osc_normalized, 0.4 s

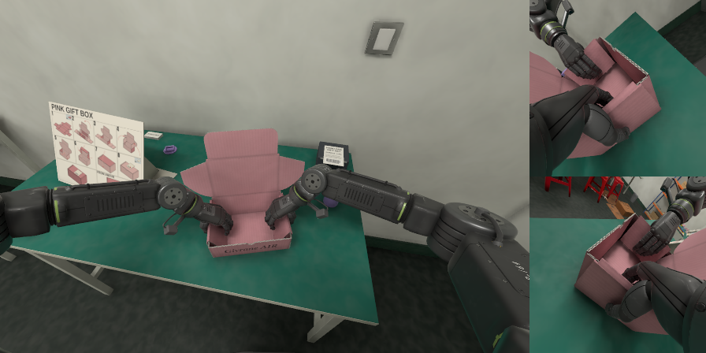R 480 -53 38, 1 -8 -100, -13 99 -8, 34, tips 13 23 103, 18 69 106, 3 69 106, -11 68 102, -23 63 92. L 454 150 37, -1 8 -100, -13 99 8, 35, tips 13 -22 103, 18 -70 106, 3 -70 106, -11 -69 102, -23 -64 91. Base. Camera 134 1 603, 70 0 -71, 0 -100 0

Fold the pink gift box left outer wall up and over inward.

[0.000, 0.013, -0.003, -0.021, 0.001, -0.004, 0.05, -0.001, -0.014, 0.000, 0.002, 0.031, 0.001, 0.001, 0.036, 0.001, 0.000, 0.010, 0.000, 0.001, 0.023, 0.000, 0.007, -0.014, -0.003, 0.027, 0.006, 0.001, 0.34, 0.000, 0.014, 0.000, 0.000, -0.021, 0.000, -0.001, -0.029, 0.000, 0.000, 0.003, 0.000, 0.001, -0.023, 0.000, 0.000, 0.000, 0.000]
